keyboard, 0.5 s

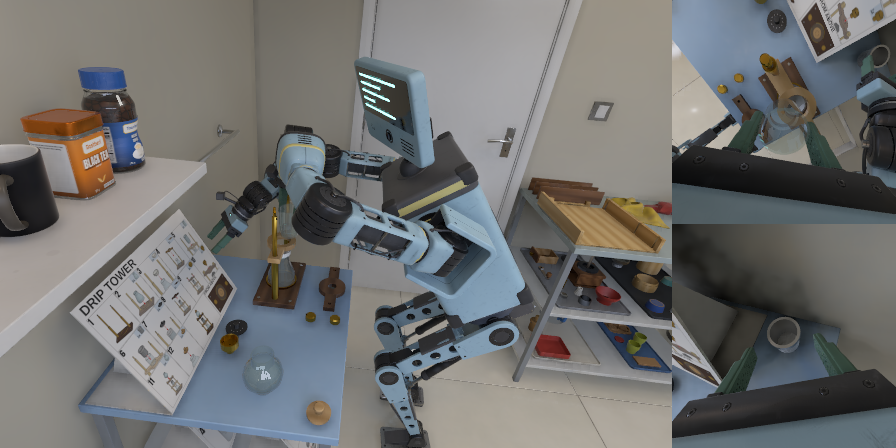R -346 651 1011, -64 71 -30, -42 0 91, 79. L -97 482 926, -9 99 -8, -65 0 76, 58. Base. Camera 754, 4 48 88, 100 -7 0

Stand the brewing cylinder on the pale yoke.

L> a19 f17 w17 x15
